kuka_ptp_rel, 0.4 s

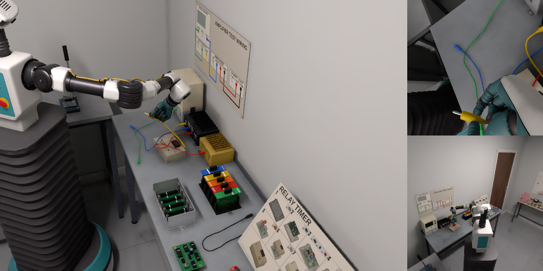R joints -13 88 85 125 -85 11, 280 -475 197, -59 65 -48, 71 12 -70, 1, tips 17 35 106, 18 57 108, 7 44 66, -10 42 59, -21 41 53. Torso joints 451. Base. Camera -1124 -1164 1207, 78 23 -58, 31 -95 3

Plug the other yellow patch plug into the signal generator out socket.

PTP_REL {A1 8.07, A2 -3.12, A3 3.39, A4 -7.87, A5 -1.46, A6 23.12}
GRIP(0.0)
